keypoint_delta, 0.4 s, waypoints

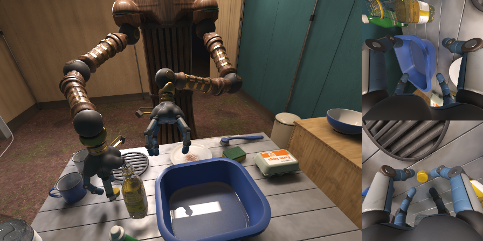R -287 536 443, 0 100 0, 39 0 -92, 63, tips 0 -41 179, 41 0 179, 0 41 179, -41 0 179. L -62 412 493, 3 74 -67, -73 47 49, 135, tips 0 77 179, 77 0 179, 0 -77 179, -77 0 179. Camera 583, -2 50 86, 100 5 0

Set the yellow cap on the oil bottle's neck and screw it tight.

R499522502505502487496500510t500507498i492500498m500492498r508500498 L500500500497502502503498498t500500500i501500500m500499500r499500500
